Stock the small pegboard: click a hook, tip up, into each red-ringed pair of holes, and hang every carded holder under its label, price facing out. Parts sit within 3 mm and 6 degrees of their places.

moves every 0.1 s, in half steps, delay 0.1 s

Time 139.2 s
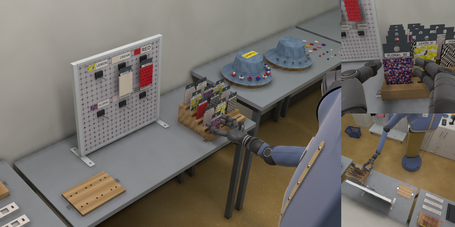C534 R573805692432500574573512567082t500447677i515552678m485551678e690746553

Rt500505500i500495500m500495500
Rt500505500i500495500m500499500
Rt500499500i500495500
Rt500499500i500495500
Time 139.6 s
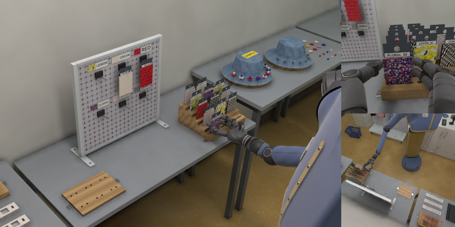C534 R573805692432500574573512567074t500451677i515546678m485549678e690746553

Rt500502500i500499500m500498500
Rt500506500i500499500m500497500
hold
Ri500498500m500497500
Rm500496500
hold
Rt500504499
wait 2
R501484498
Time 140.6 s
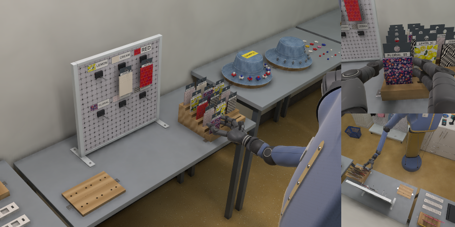C534 R573805692432500574573512567073t500451677i515546678m485549678e690746553

R501466498
R500444497
R497430495e528476510
R485432483e525480507
